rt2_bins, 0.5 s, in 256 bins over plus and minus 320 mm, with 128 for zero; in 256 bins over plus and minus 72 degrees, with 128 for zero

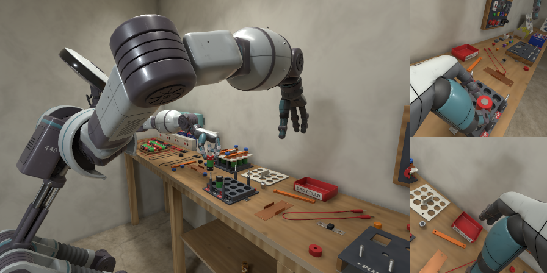R 583 -637 311, 0 0 -100, 100 0 0, 119, tips 21 -14 152, 30 130 154, 6 130 155. L 544 -272 154, -50 -45 -74, -67 74 0, 11, tips 28 -37 153, 28 -81 155, 9 -56 79. Base. Camera -193 -966 464, 70 69 -20, 70 -72 -3

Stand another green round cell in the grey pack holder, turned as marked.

0 128 128 128 128 128 128 0 128 128 128 128 128 128 128 128 128 127 121 128 128 131 129 255 128 128 128 128 128 128 128 128 128 128 128 128
